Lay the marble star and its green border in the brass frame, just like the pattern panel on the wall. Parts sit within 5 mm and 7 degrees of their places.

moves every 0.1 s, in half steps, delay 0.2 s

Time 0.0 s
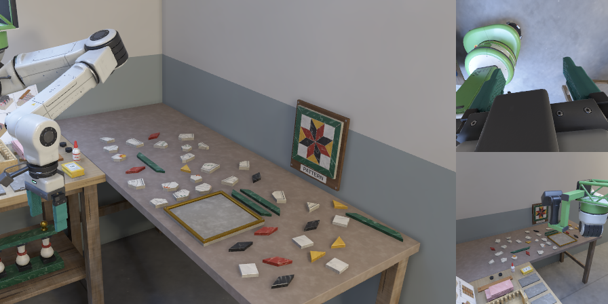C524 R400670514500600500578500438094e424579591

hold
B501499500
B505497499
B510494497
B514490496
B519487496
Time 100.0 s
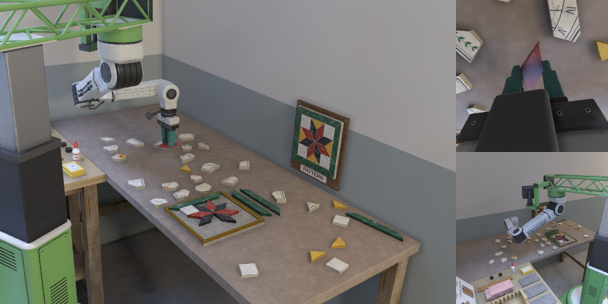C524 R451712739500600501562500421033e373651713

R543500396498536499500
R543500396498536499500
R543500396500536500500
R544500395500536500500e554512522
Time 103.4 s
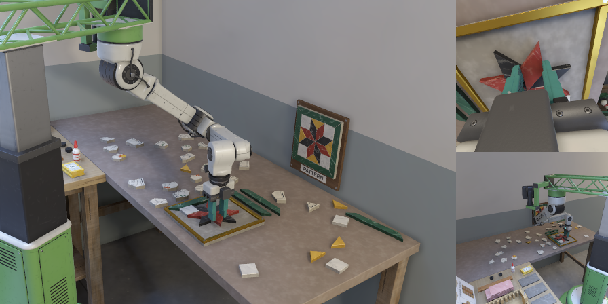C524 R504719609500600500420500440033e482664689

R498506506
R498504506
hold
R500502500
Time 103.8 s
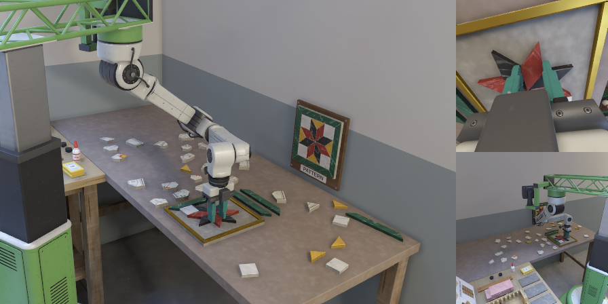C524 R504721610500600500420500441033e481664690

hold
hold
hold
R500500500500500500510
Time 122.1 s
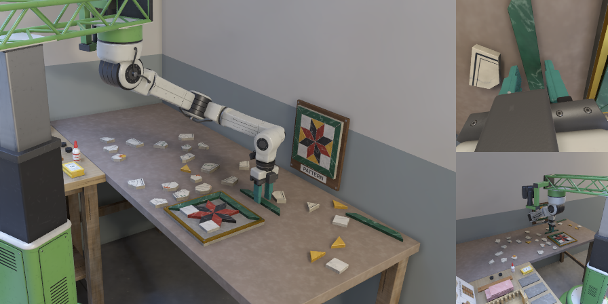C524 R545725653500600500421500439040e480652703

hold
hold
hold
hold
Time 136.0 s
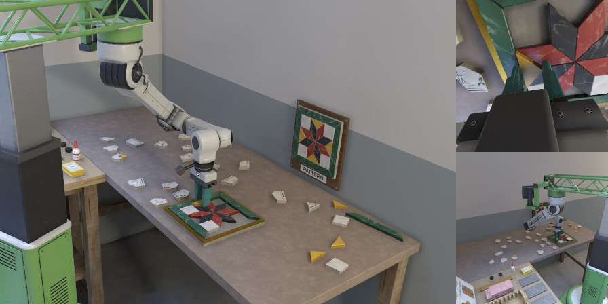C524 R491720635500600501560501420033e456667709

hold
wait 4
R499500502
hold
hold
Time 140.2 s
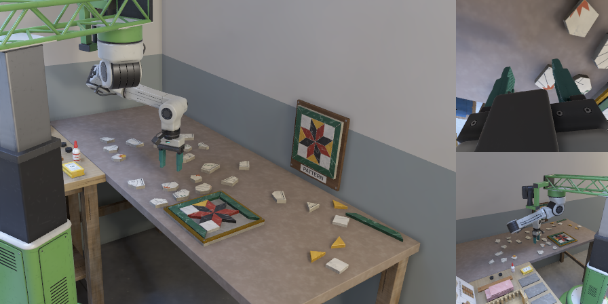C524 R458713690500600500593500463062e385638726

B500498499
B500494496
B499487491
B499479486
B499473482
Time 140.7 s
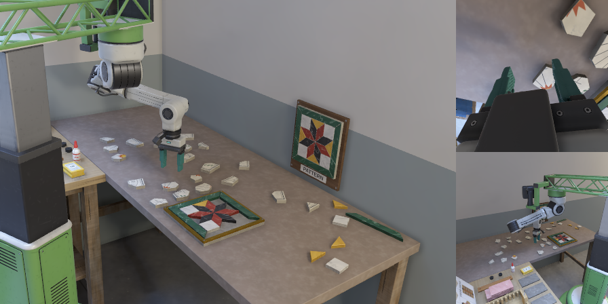C524 R459713689500600500593500462062e387638726

B499467478
B498461474
B497455470
B497450466
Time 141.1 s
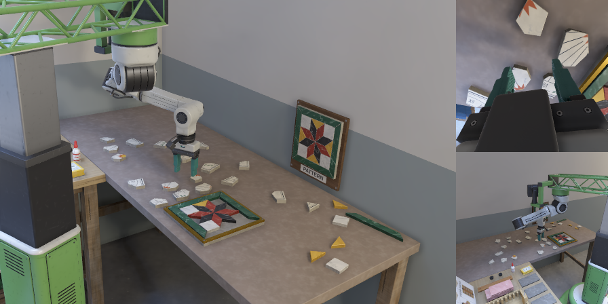C524 R478713676500600500590500456062e413638716

B497446463
B497442461
B496439459
B496437457
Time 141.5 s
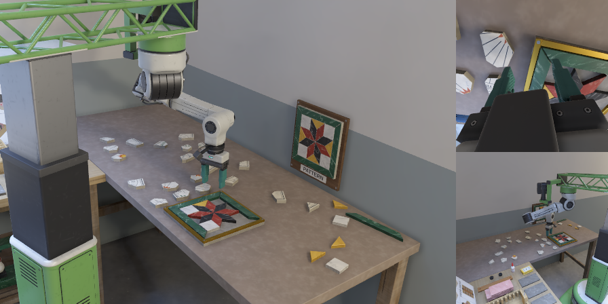C524 R504713655500600500586500448062e438638703

B496436457
B496436457
B496436456
B495437457
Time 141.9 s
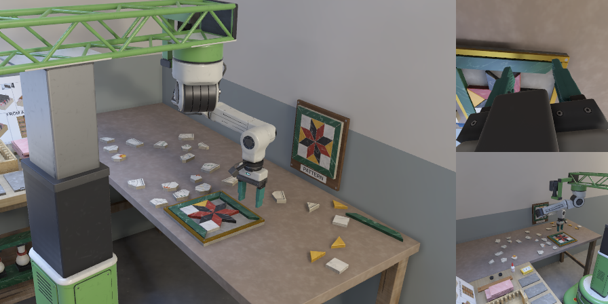C524 R540713618500600500577500436062e487638672

B496439459
B497441461
B497445463
B497449465
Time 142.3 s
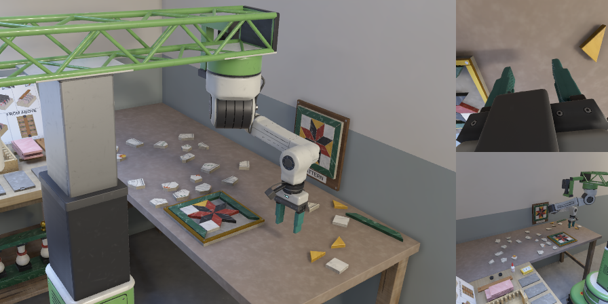C524 R564713586500600500569500428062e514638649

B497453468
B498459472
B498465477
B498471481
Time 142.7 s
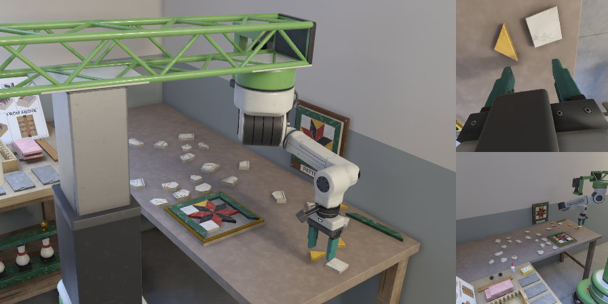C524 R585713549500600500560500420062e545638616

B499478485
B500485490
B500492495
hold
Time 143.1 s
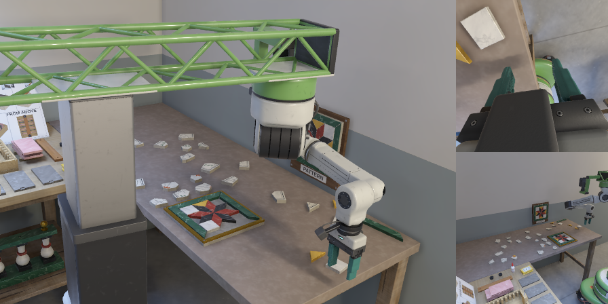C524 R593713532500600500556500417062e555638603

hold
hold
hold
R501492512500498500500
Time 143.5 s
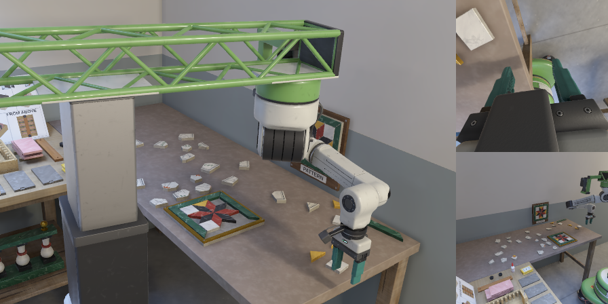C524 R594713530500600500555500417062e556638602

R501486527500496500500
R501490551500490500500
R502496572500484500500
R502502588500480500500
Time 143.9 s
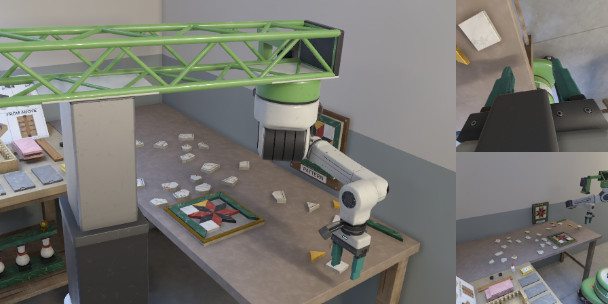C524 R594712536500600500558500419062e550634604

R503506592500478500500
R502516582500480500500e441480505
R502524565500484500500e461488502
R501530543500488500500
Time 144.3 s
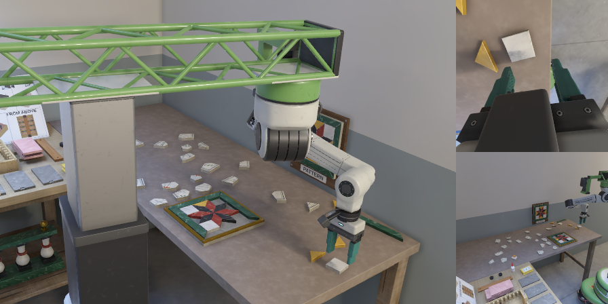C524 R595713555500600500570500428062e536628606

R500526525500490500500
R501516510
hold
hold
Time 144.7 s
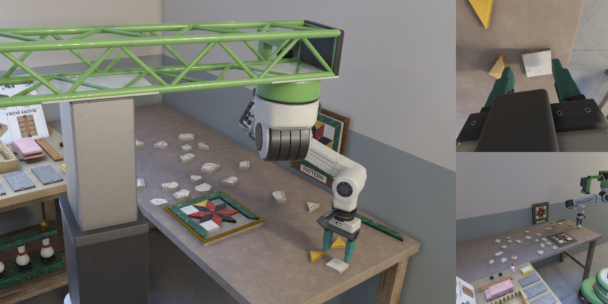C524 R595718561500600499575500433062e532629605

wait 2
R501514487502504500500
R504528476502506500500
R503528481500506500500
R500518494
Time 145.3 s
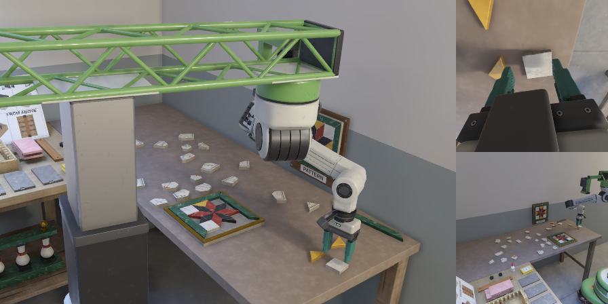C524 R595721559500600500573500432062e534632605

R498510500
R497506503500500500460
R498504500500500500460
R501502498500500500460
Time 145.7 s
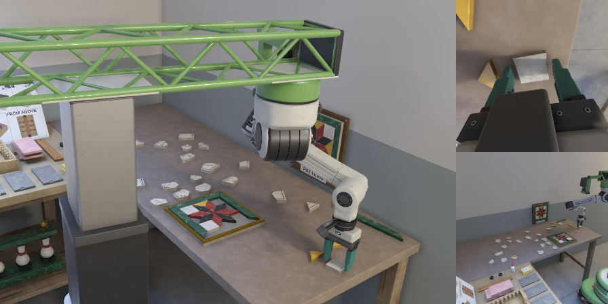C524 R595724558500600500572500431062e535634604

R503500497500500500460
R502500500500500500460
R500500500500500500490
R500500500500500500490
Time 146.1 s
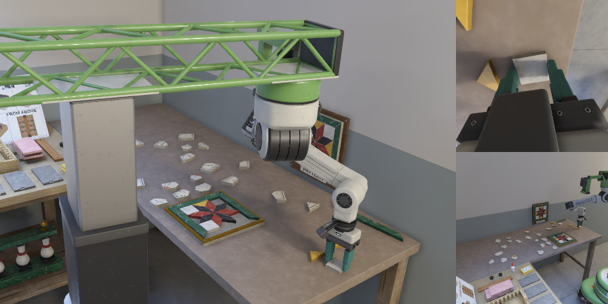C524 R595725558500600500572500431049e535634604

R500500500500500500490
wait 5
R498480500
R495460503
R479446516
R460444531500502500500e451438508
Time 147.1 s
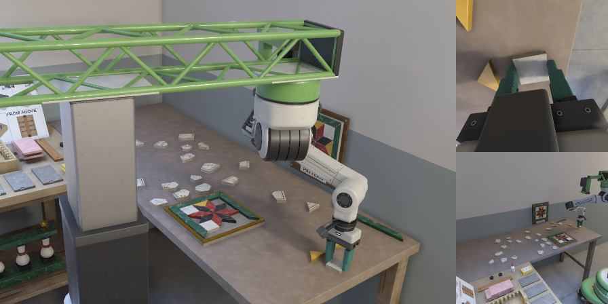C524 R595724558500600500572500431048e534634604

R440456548500504500500e411448498
R426474558500506500500e382470481
R419490564
R417496564500504500500
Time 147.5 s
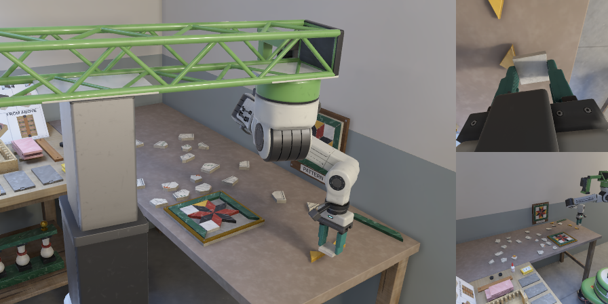C524 R586712566500600500571500429048e516622604

R418498566500504502500
R418498566500504502500
R417500564500504500500
R417500564500504500500e430456460
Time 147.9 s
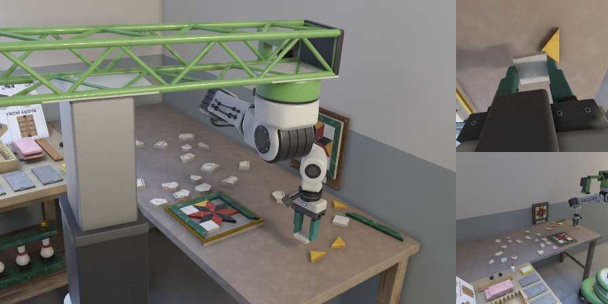C524 R570712578500600500569500427048e500615599

R417498564500504500500e440460459
R418500566500504500500e446464460
R418500566502504500500
R418500566502506500500
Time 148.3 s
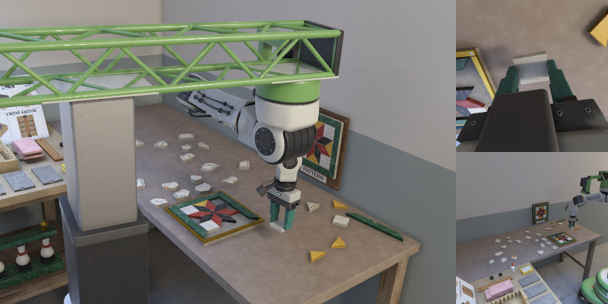C524 R551712593500600500566500425048e482605588

R419504564
R419508564500504500500
R429514555500504502500
R441520546500504502500
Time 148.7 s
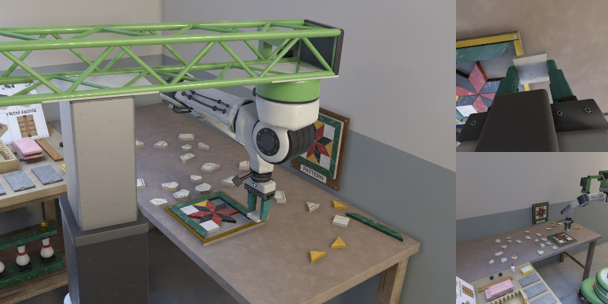C524 R535712606500600500564500423048e475602582

R459522533e484528486
R474520521500502500500e483536482
R488512509
hold
